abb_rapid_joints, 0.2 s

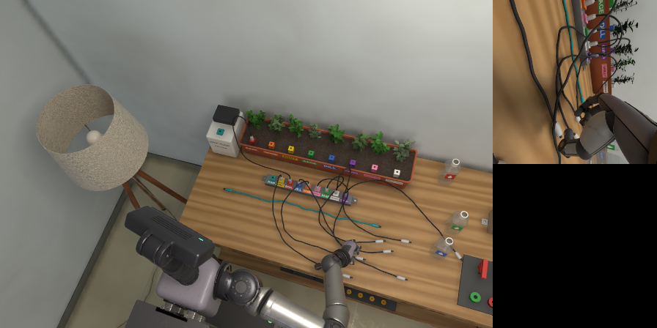R joints 98 105 44 117 9 40 -133, 355 -458 840, 2 -50 -86, 100 4 0, 15, tips 14 20 91, 14 59 91, 6 36 63, -8 34 55. Torso joints 821. Base. Camera -80 -416 2460, 38 27 -89, 32 -94 -15
MoveAbsJ [98.5,105.4,43.5,116.6,9.4,40.2,-133.3], vmax, fine, tool0;
g_MoveTo 15.0;
Set_thumb [13.9,20.2,90.6];
Set_index [14.0,59.1,91.4];
Set_middle [5.6,36.4,62.7];
Set_ring [-8.3,33.9,55.4];
Set_torso [820.8];
Set_base [0.0,0.0,0.0];

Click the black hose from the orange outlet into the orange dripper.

MoveAbsJ [98.6,105.1,42.8,115.6,8.7,39.5,-132.4], vmax, fine, tool0;
g_MoveTo 13.7;
Set_thumb [13.9,21.2,89.6];
Set_index [14.0,57.1,90.4];
Set_middle [5.6,36.4,62.8];
